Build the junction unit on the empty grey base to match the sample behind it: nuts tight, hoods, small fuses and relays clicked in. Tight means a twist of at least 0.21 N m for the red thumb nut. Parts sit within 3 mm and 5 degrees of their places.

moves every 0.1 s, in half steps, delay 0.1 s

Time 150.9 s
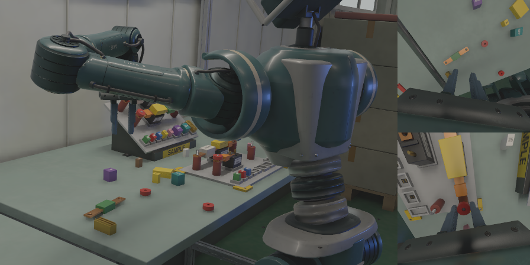C514 R538605657499600500425500566029e609534639 L460574529500600499595500530028e442527457

R500500500500606498500
R500500500500600498500
R500498500498564498500
R500498500498524498500
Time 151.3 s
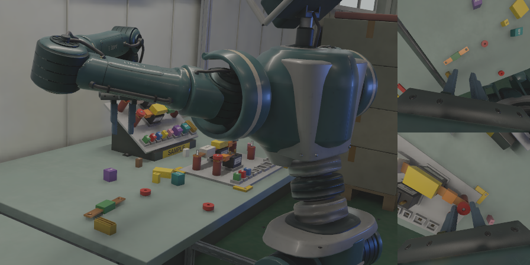C514 R538605658500600500482500598029e608532639 L460574529500600499595500530028e442527457

R500498500500504500500
hold
hold
R500498500500500500510
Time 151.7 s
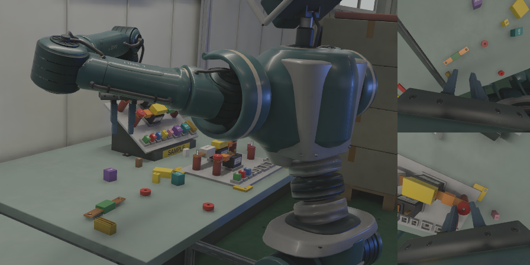C514 R538605658500600500493500600029e608532639 L460574529500600499595500530028e442527457

R500498500500500500508
hold
hold
R500502498500492500500
